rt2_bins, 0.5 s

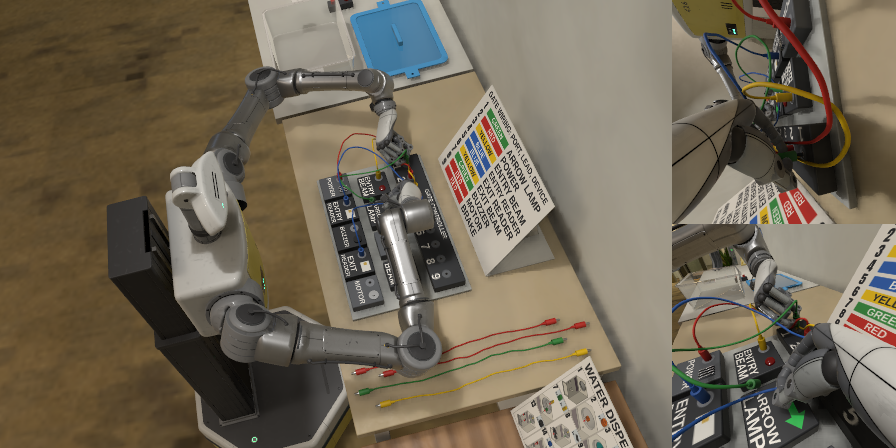R 511 168 878, -50 40 -77, 65 76 -3, 0, tips 19 46 122, 20 56 124, 7 49 67, -11 47 60. L 601 289 887, 53 -57 -63, 70 71 -5, 1, tips 18 -39 122, 19 -63 124, 7 -49 67, -11 -47 60. Base. Camera 319 -890 2399, 2 56 -83, 97 -22 -13

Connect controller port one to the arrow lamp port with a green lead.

0 128 128 128 128 128 128 255 128 128 128 128 128 128 128 128 128 128 128 128 119 128 135 126 128 128 255 128 128 128 128 128 128 128 128 128 128 128 128 128 128 128
